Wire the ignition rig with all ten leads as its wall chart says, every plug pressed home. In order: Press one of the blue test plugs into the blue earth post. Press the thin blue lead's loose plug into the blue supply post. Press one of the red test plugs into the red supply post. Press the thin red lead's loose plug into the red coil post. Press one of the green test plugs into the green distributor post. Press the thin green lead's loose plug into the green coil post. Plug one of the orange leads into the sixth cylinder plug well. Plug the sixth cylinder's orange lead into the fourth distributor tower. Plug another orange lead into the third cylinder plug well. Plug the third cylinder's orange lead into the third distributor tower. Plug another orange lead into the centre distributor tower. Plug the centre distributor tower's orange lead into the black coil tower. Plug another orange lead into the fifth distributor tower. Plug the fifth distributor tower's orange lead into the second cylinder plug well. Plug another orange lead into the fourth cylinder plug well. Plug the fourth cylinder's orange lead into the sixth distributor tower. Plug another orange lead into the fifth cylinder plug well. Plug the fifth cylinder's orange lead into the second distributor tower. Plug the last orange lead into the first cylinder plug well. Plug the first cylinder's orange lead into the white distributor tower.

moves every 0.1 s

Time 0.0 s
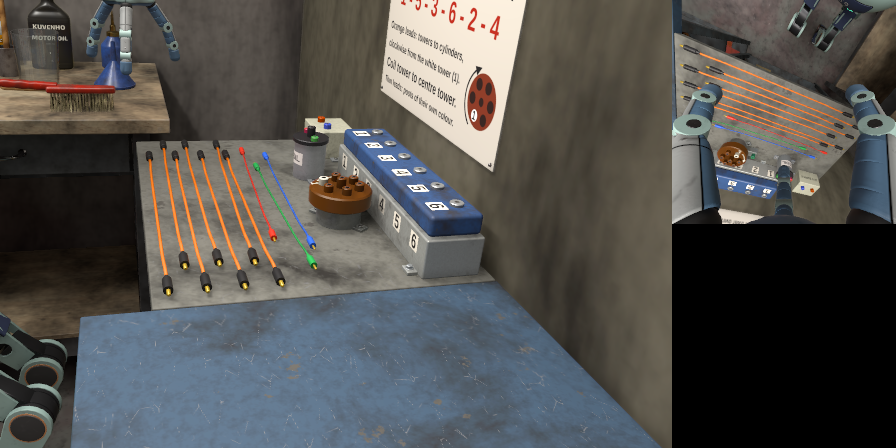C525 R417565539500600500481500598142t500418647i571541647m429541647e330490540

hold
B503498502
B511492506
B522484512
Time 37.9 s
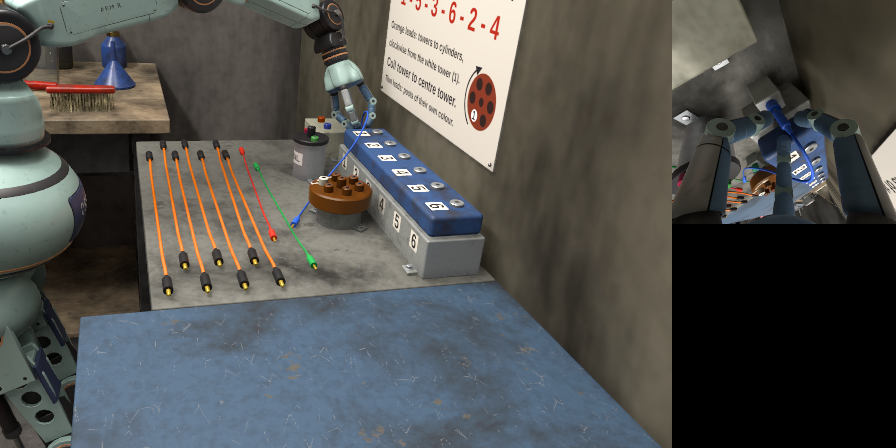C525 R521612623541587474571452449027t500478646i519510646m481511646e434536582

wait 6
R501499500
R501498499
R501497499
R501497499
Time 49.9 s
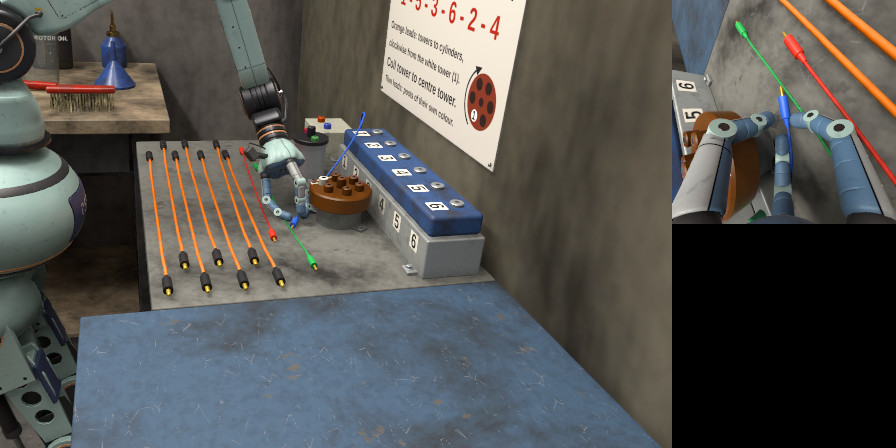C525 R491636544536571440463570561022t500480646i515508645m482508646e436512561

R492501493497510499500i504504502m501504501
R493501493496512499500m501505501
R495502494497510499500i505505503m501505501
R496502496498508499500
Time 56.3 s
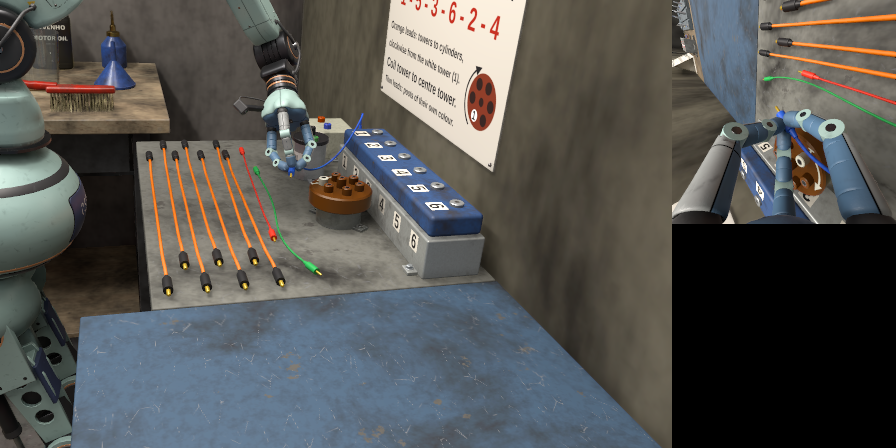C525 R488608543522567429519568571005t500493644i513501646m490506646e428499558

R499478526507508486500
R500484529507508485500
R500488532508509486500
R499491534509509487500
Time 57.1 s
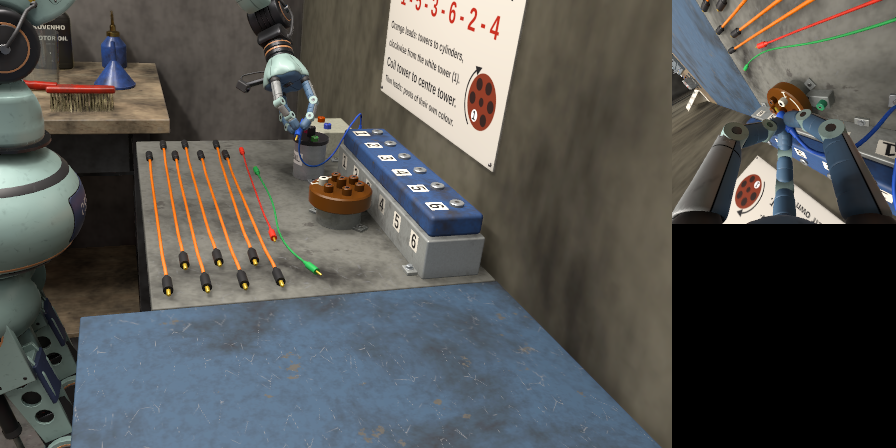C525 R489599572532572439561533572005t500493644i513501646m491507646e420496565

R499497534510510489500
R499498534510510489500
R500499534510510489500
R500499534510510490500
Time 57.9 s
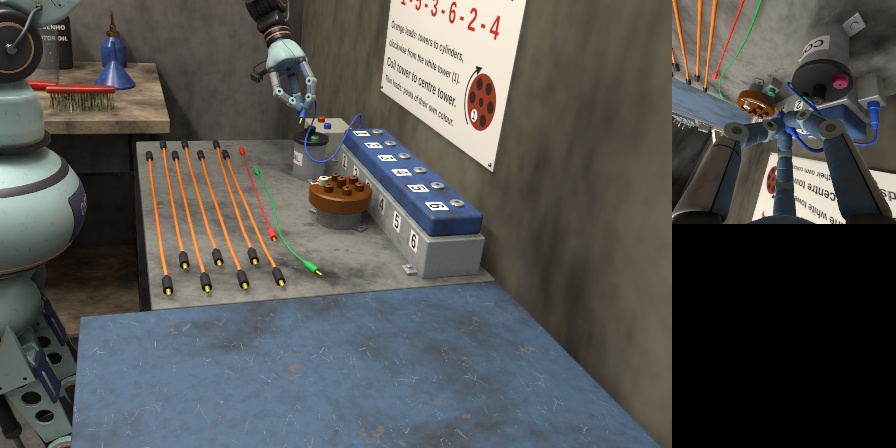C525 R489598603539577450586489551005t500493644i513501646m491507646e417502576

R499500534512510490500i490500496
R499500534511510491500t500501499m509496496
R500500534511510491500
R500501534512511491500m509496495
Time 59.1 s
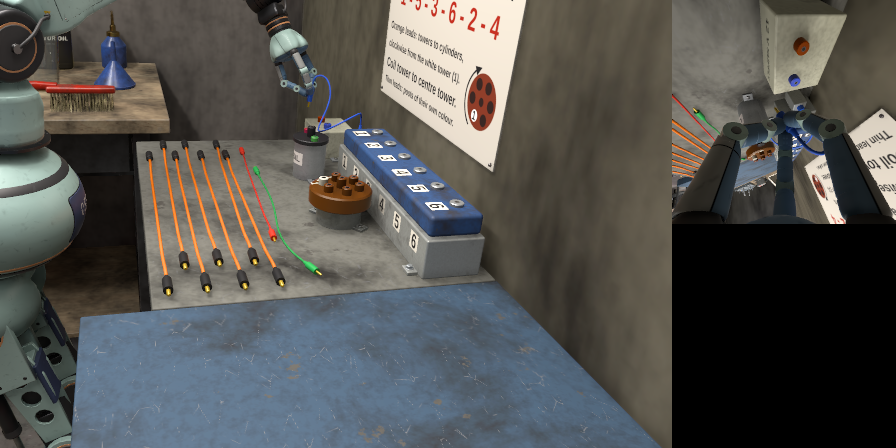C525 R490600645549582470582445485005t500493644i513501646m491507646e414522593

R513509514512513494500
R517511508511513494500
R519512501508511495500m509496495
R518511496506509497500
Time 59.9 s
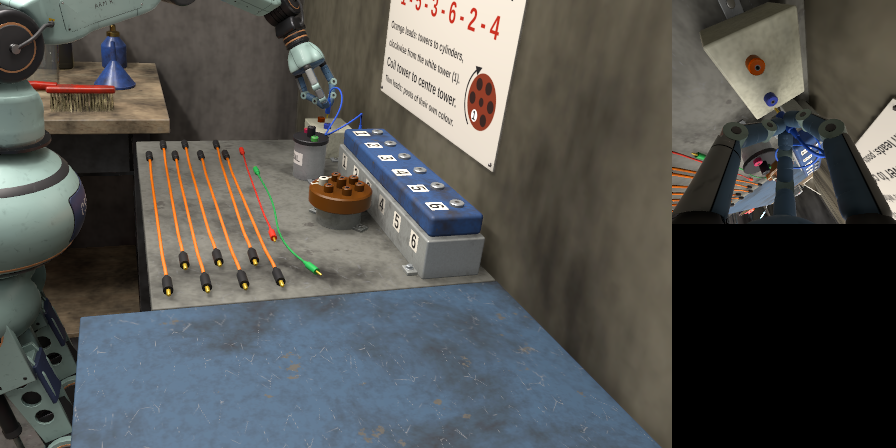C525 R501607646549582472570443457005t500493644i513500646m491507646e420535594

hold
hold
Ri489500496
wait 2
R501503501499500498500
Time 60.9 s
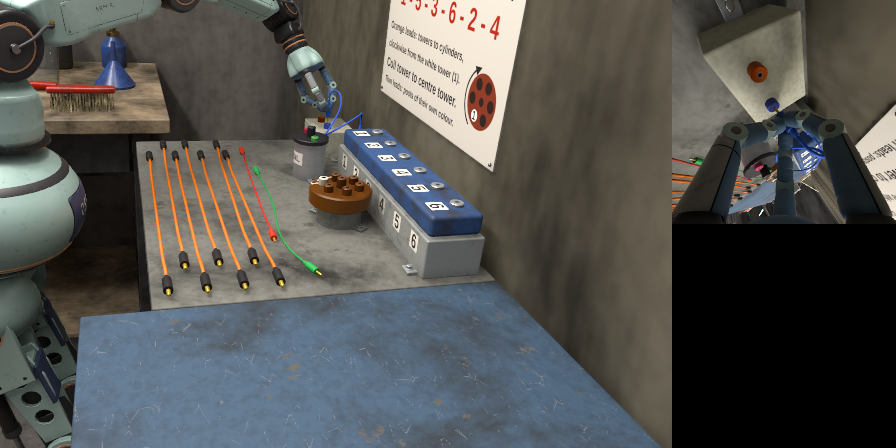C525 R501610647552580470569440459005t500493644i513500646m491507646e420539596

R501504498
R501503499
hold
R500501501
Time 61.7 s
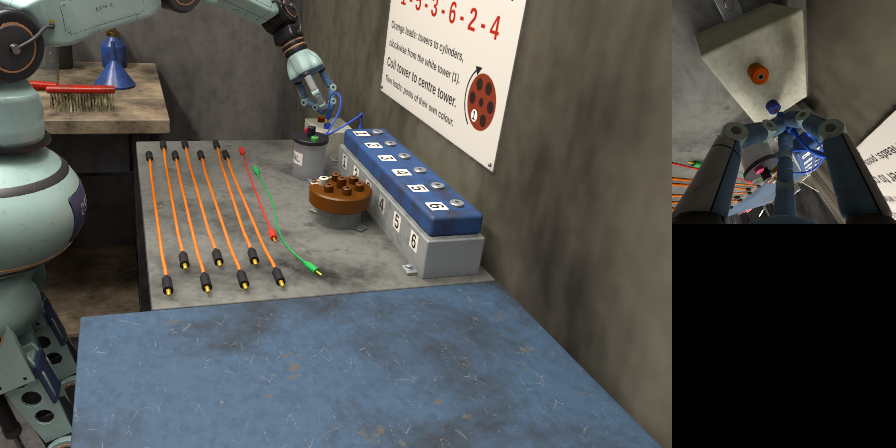C525 R501611646552580470568440459005t500493644i513500646m491507646e420539596

R500502500
R500504500
Rm508496496
hold
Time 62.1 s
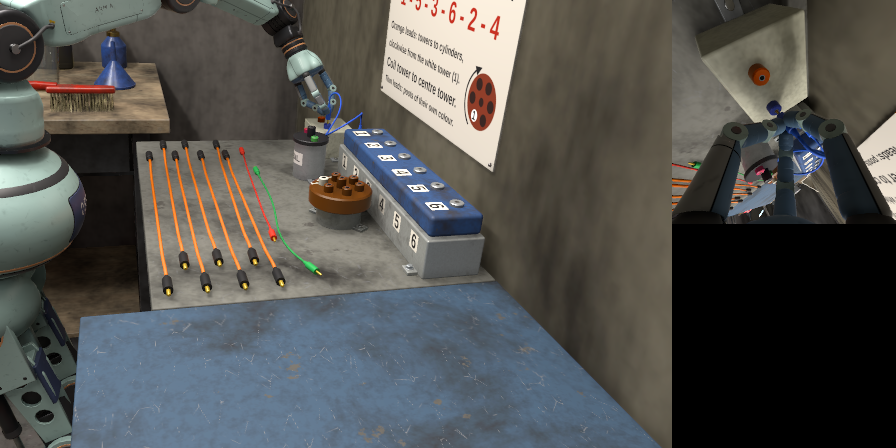C525 R501611647552580470568440459005t500494643i513500646m491508646e420539596

R500502500
hold
hold
R500503499
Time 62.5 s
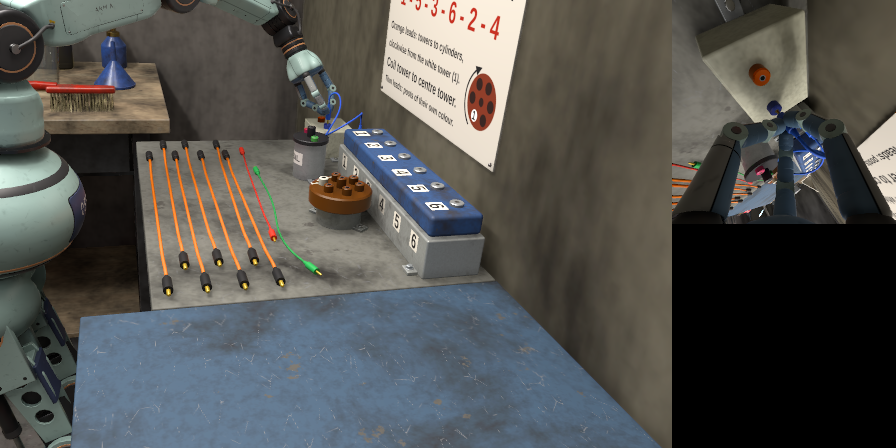C525 R501611647553580470568440459005t500494643i513500645m491508646e420539596

Rm507495496
hold
hold
hold
R500503500
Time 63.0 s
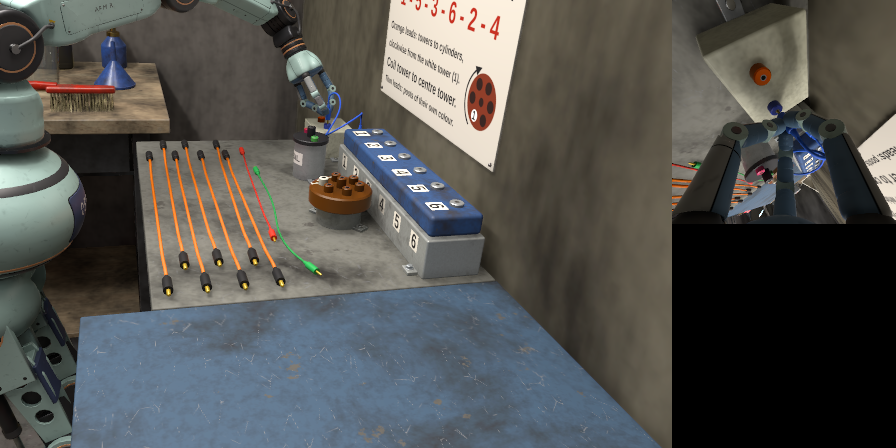C525 R501612646553580470568440459005t500494643i512501645m491508646e420539596

R501504499
hold
Ri490500496m508494496
hold
hold
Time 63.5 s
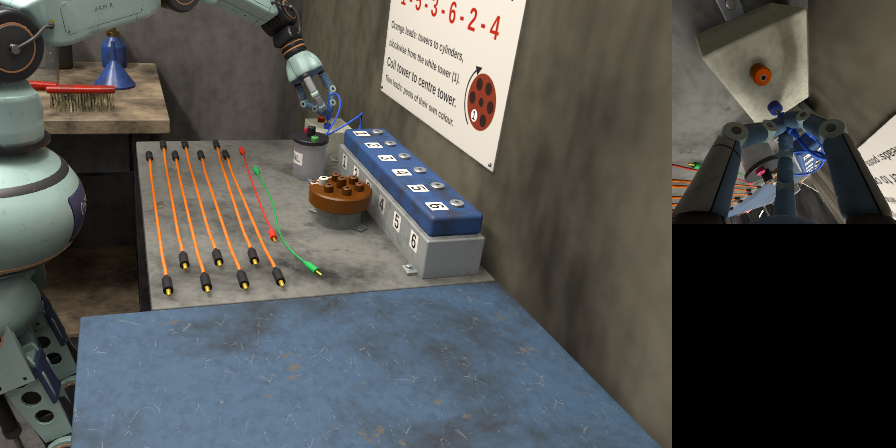C525 R501612646553580470568440459005t500494643i512501645m491508646e420539596

R501504500t500503499i486498494m511492494
R501505500t500504498i485497493m512492493
Rm512491493
R501505499
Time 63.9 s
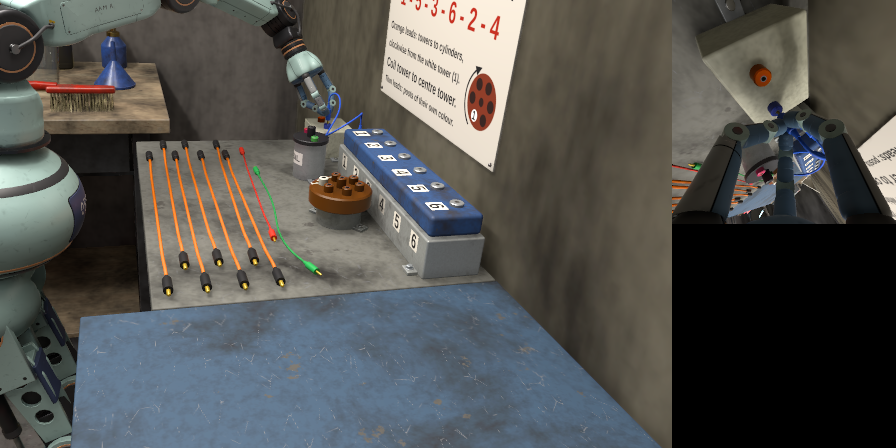C525 R501612646553580470568440459003t500495643i512501645m491508646e420539596

Rt500502499
hold
Rm511492493
hold
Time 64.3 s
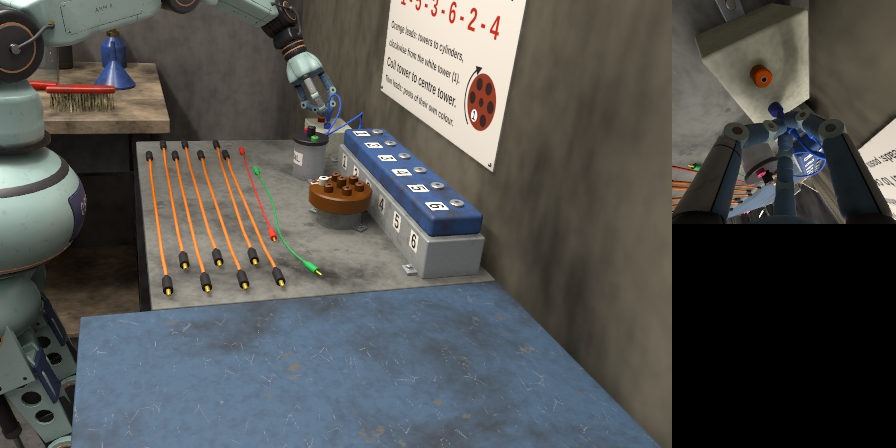C525 R501613646553580470568440459003t500495643i512500645m491507646e420539596

R500502499500500501500t500502499i490498495m509494495
R501501499501500503500t500501500i496500499m503498499
R501500499502500505500t500499500i501501500m499501500
R502497499503500506500t500497500i503502500m497502500
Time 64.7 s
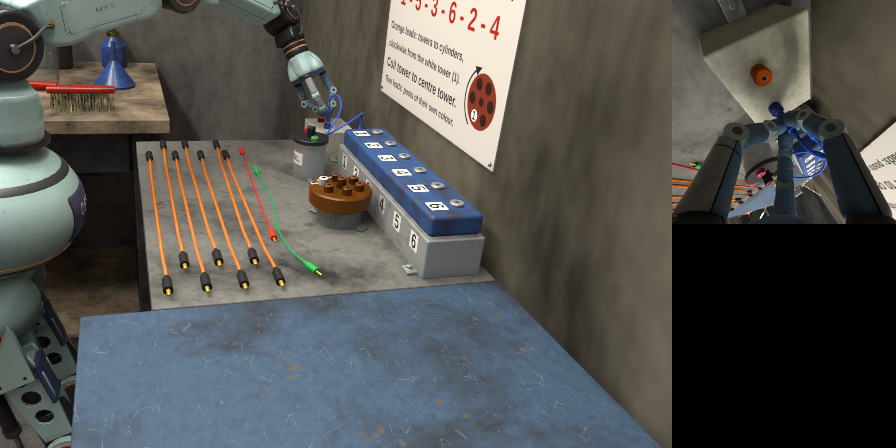C525 R501612646550582472570443458005t500494643i513501646m490508646e421539595

R504493500504500506500t500495500i504503500m496502500
R505491500504500506500t500491502i504507500m494502500
R505492499503500505500t500491503i502507501
R503495499t500492503
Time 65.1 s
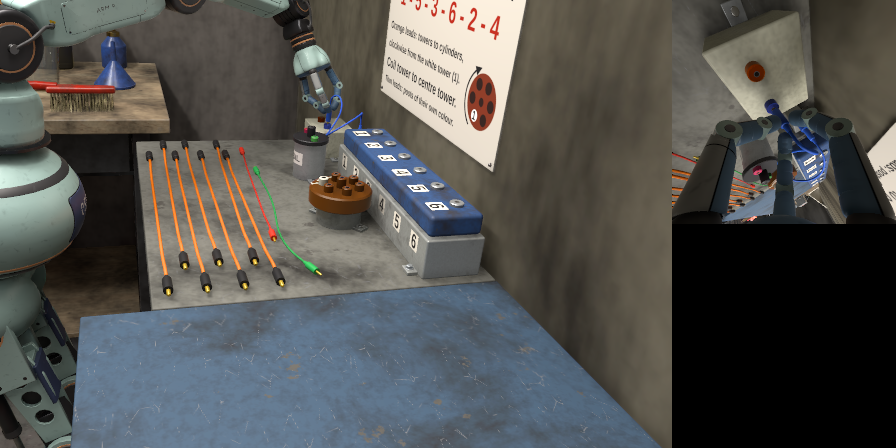C525 R503609646543587476575451455018t500486645i517506646m485510646e423539593

R501498500500500501500i500503501
hold
Rt500505500i496499500m503498500
Rt500505500
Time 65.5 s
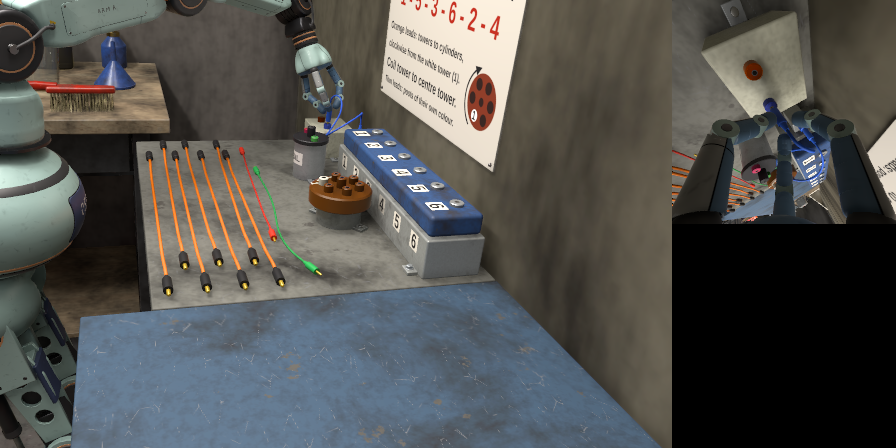C525 R503609646542588476575452455021t500483647i516509647m484510646e424540593

Rt500505500i495498500m503497501
Rt500505500i496498500m503497500
Rt500505500i496498500m504497500
Rt500500499i496497500m505497500
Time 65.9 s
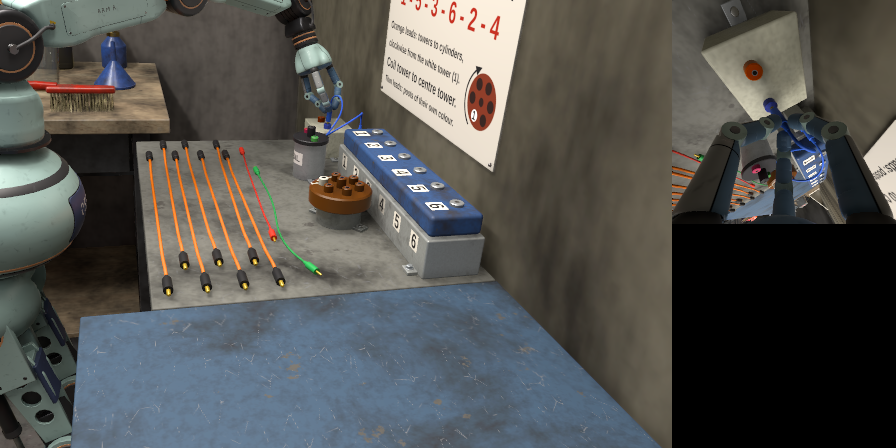C525 R503609646542588476575452455010t500489647i511506647m488507646e424540593

Rt500499500i496498500m504498500
Ri495497500m502499500
Rt500504499i496498498m504498498
Rt500509496i491495494m509495494
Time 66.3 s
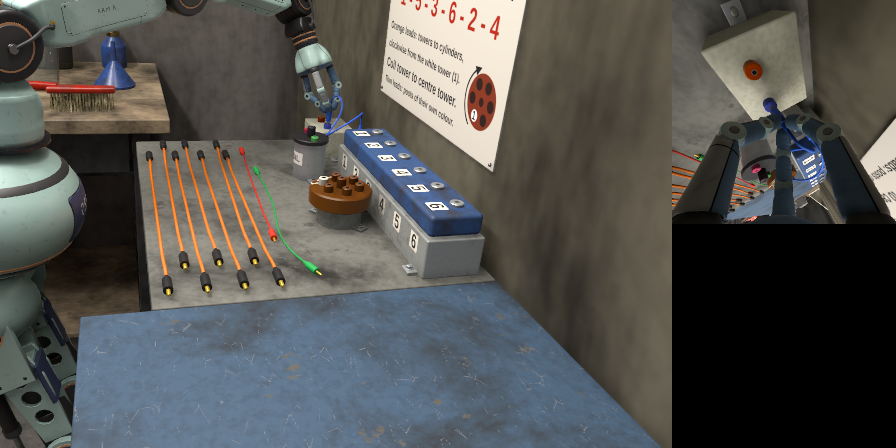C525 R503609646542588476575452455007t500488647i509505648m490505647e424540593

Rt500513494i486493490m515492491
Ri486493491
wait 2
R500503500
R500506500
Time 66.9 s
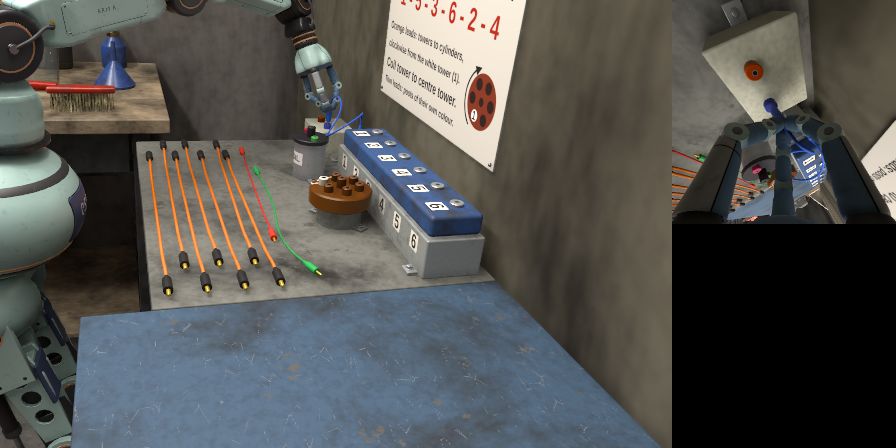C525 R503609646542588476575452455003t500492646i508504646m491504646e424540593

R499509500
R499512500
R500514500
R500516500
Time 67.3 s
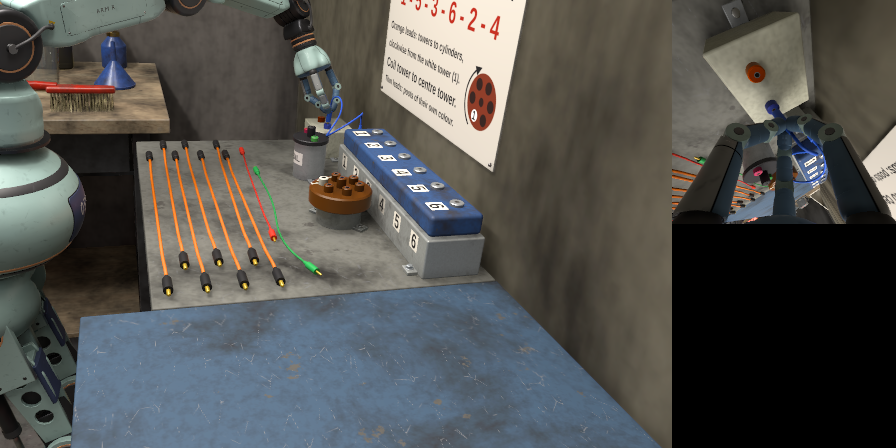C525 R502610646543587476575451455002t500495644i508506646m491507646e424540593

hold
hold
hold
R500514500
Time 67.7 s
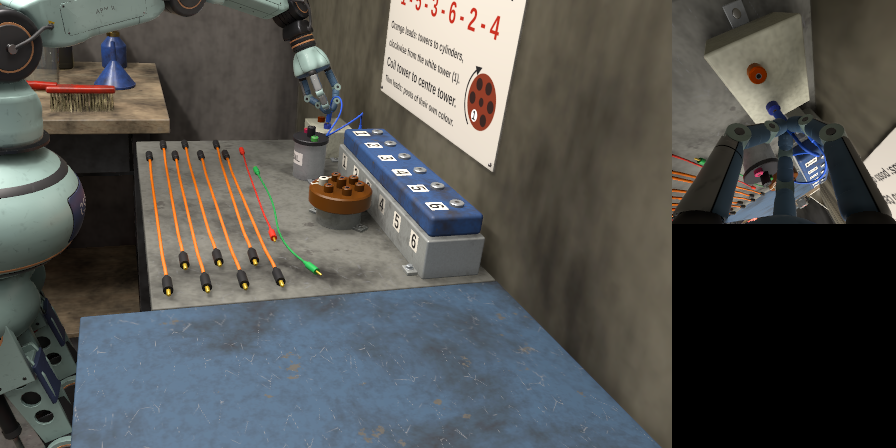C525 R502610646543587476574451455002t500496644i508507646m491508646e423540593

R499514501
R500514501
hold
hold
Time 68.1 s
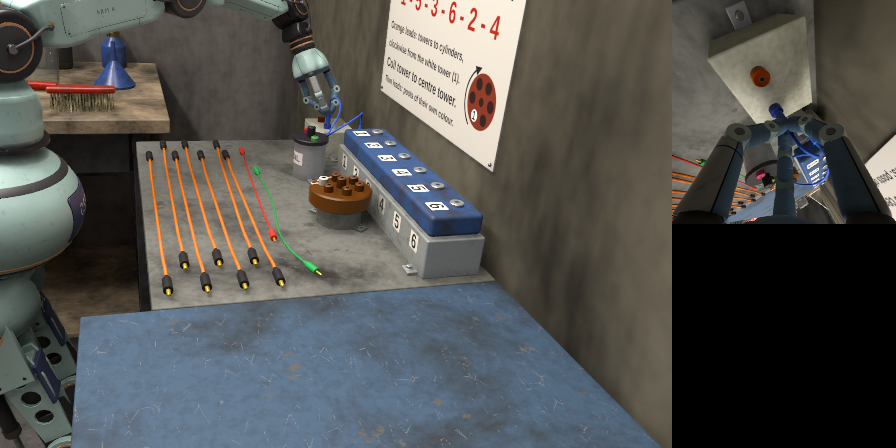C525 R502612647543587476575451455002t500496644i508507646m491507646e423541594

hold
R501506500t500505497
R501502500t500501499i491493495m509493495
R501502500t500491502i502500499m499499499
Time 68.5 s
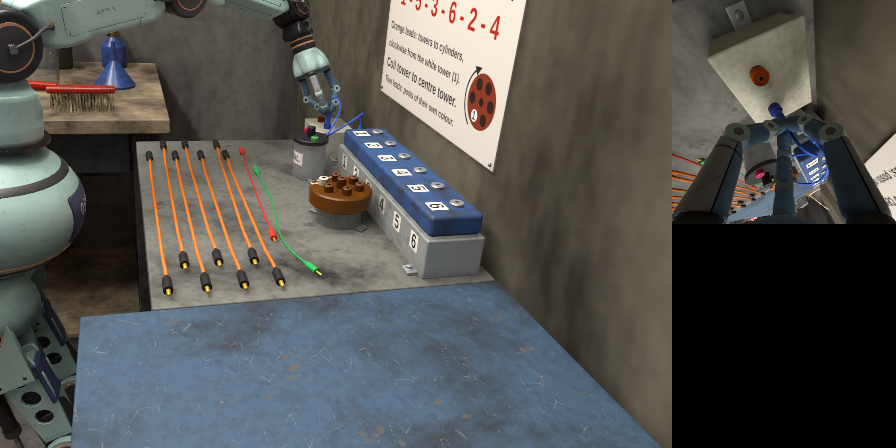C525 R502611647542587476575451455003t500493645i509505646m490506646e423541594

Rt500485502i509505500m492504500
Rt500485502i510506501m491505501
Ri510505501m490505501
Rt500497501i505502501m496502501
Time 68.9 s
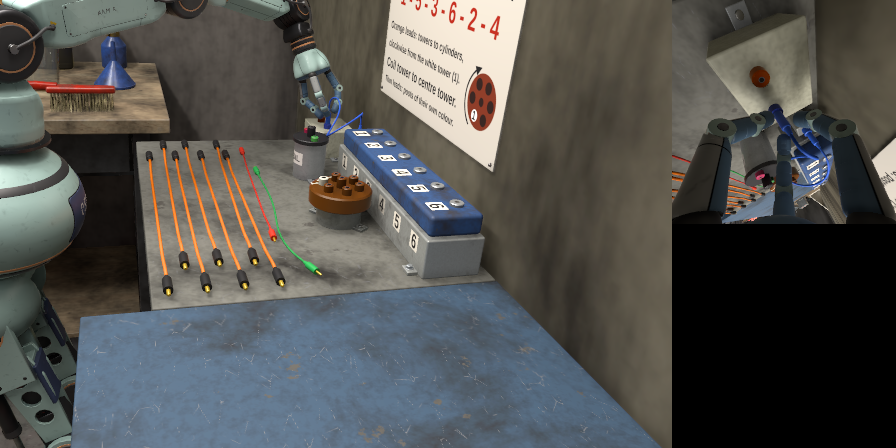C525 R502612647542588476575452455026t500479647i518510646m482510647e423541594

Ri501500500m499501500
Rt500501500
Ri499500500
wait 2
R495497502501501501500t500503499i498499499m503498499
R489493505503502503500t500506498i493496497m507496497
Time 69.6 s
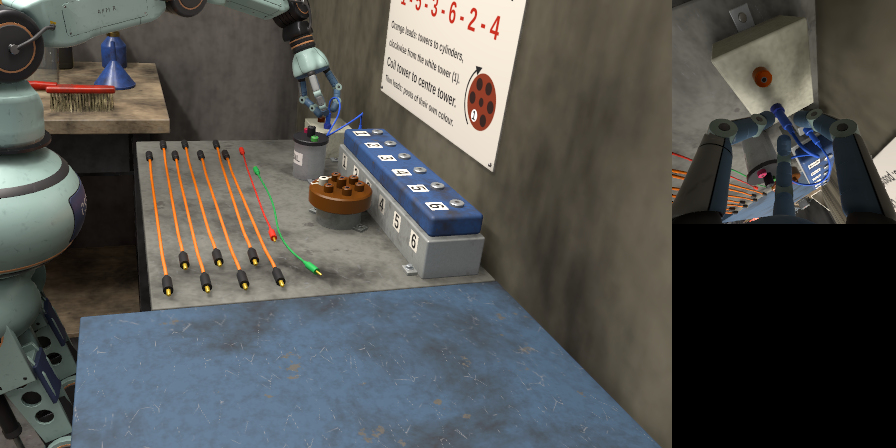C525 R501611647541588476575453454026t500479647i518511646m481511647e423540594

R482488508506503504500t500502499i498499499m502498499
R476486509508505506500t500505498i494497498m506496497
R472486507510507508500t500500501i501501501m499500501
R471489503512507510500t500504499i496498499m504498499
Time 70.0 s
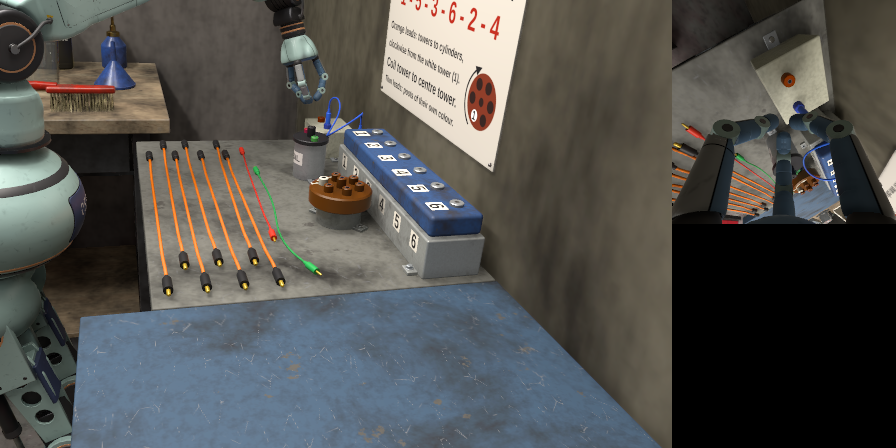C525 R489605651530594486575467442016t500484646i514508645m486508645e420529592

R474494495513508511500t500497501i503502502m496502502
R478500487513508511500t500497501i502501502m498502502
R481503484513508511500m497502502
R482503483513508511500
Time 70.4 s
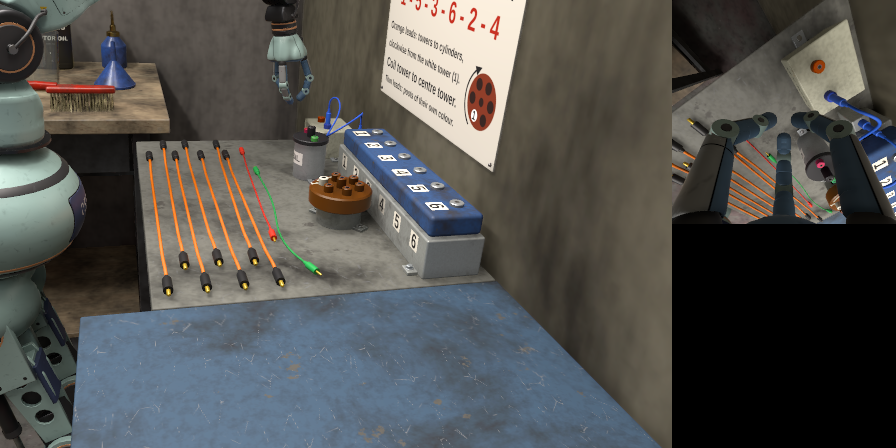C525 R479605647515599503570492429021t500482646i516509647m484509647e419512583

R482503483513508511500
R481503483513508511500
R481503483513508511500
R481503482513508511500
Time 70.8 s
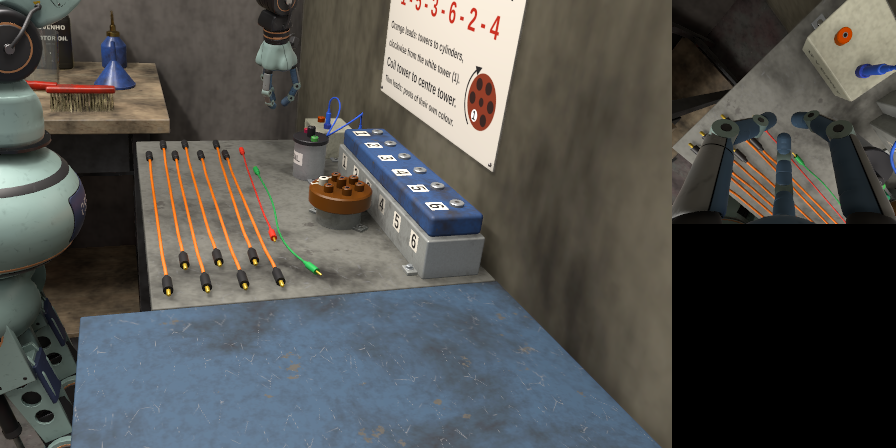C525 R470606640501598522560517422021t500482647i516509647m484509647e418501573

R481504483513508511500
R481505483513507511500
R482507484513507511500
R482509485513508511500
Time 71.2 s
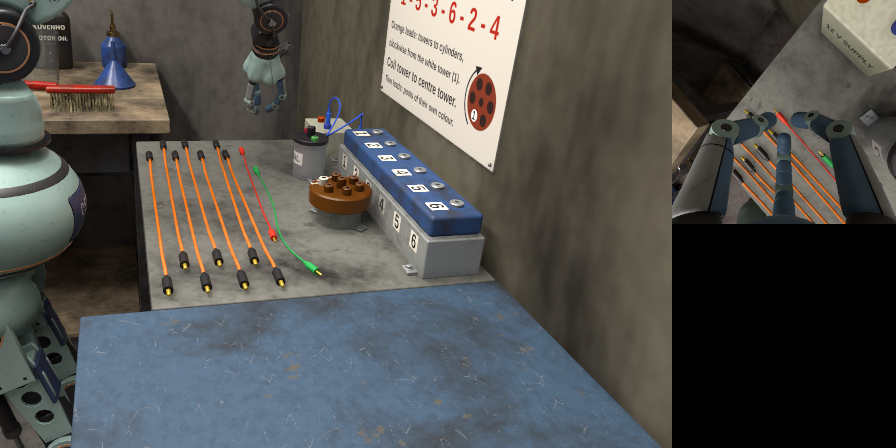C525 R462609633490590541546541421021t500482647i516509647m484509647e418494565

R483513486514508511500
R485518488513508511500
R489528493513508511500
R492536498513508510500
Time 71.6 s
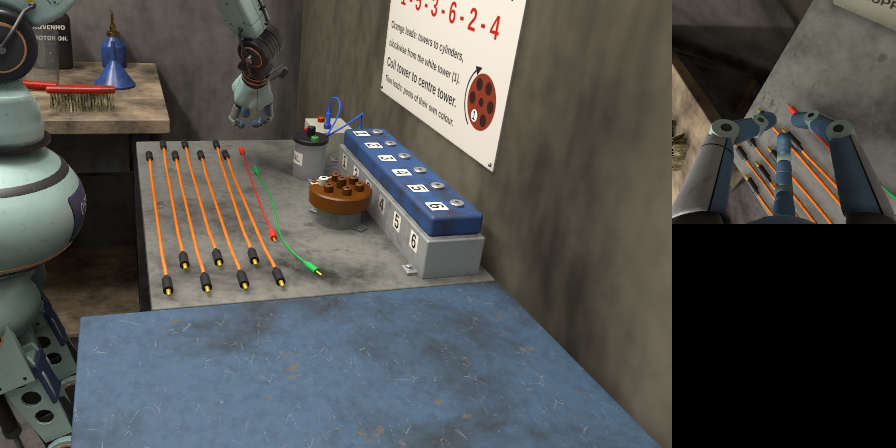C525 R455619629483578560528562427021t500482647i516509647m484509647e424497561

R495535501511506508500
R497529502508505505500
R499521502505503503500
R500513501503502502500
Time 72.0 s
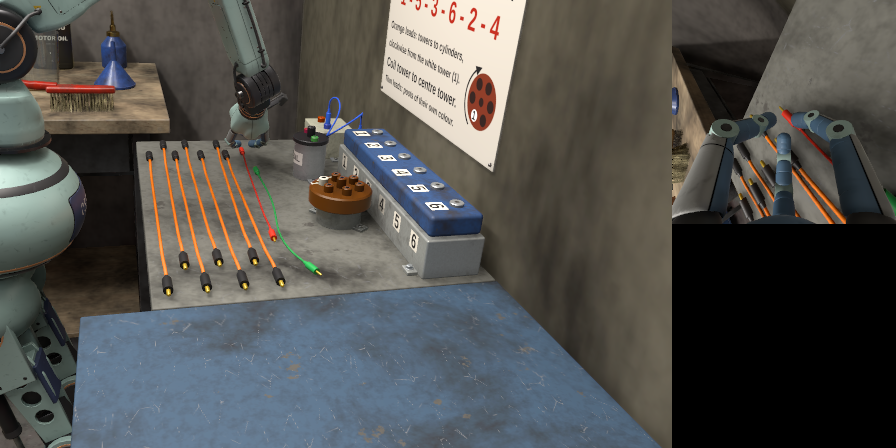C525 R454629630482570569519571432021t500482647i516509647m484509647e432508563

R500506500
hold
hold
hold
R500500501
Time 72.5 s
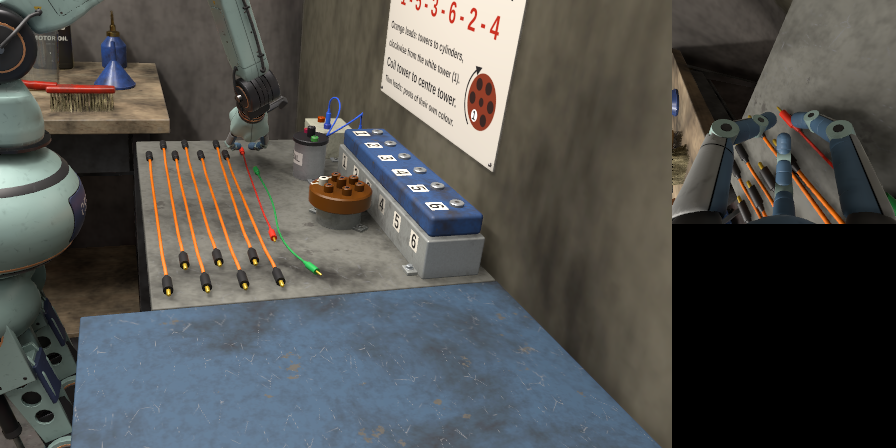C525 R454631630482570570518572433021t500482647i516509647m484509647e433509563

hold
R500500500
hold
R500500500
R498502503500499501500
R497505506
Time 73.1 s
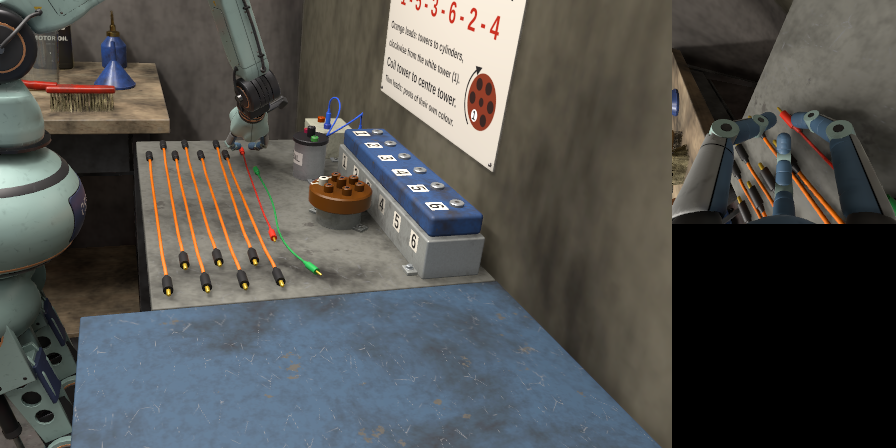C525 R454631631481569569518572433021t500482647i516509647m484509647e433509564

R497509506500499500500
R498512504
R499511502500499500500
R500508501
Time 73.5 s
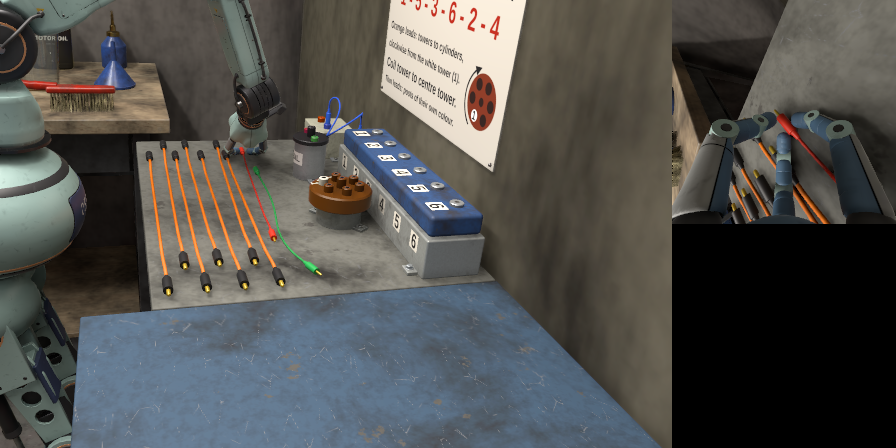C525 R453635633480569569519572433020t500482647i516509647m485508646e434513566

R499506500
hold
Ri501503501m498504501
Rt500505500i496500501m504500501
